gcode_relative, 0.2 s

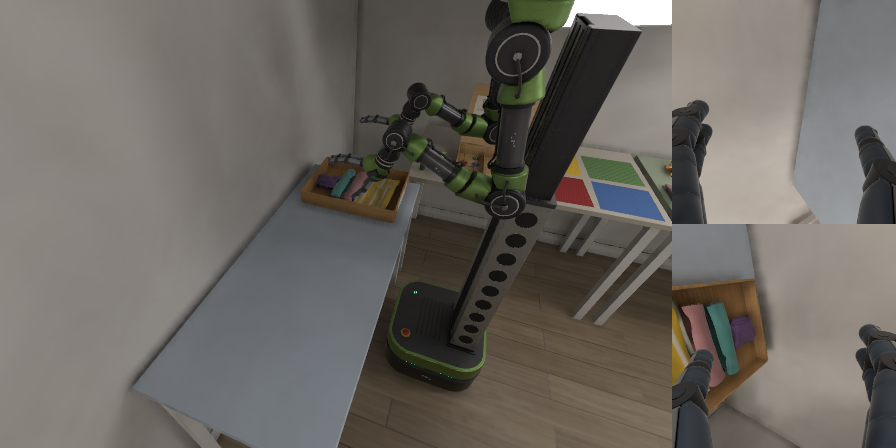R 463 -101 1172, 86 0 -51, 51 0 86, 126, tips 0 -75 146, 12 74 147, -12 74 147. L 465 218 1170, 86 0 -52, -52 0 -86, 126, tips 0 75 145, 12 -74 147, -12 -74 147. Base. Camera 168 1074 1760, 27 -70 -66, -93 -36 0

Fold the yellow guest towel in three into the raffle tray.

M2
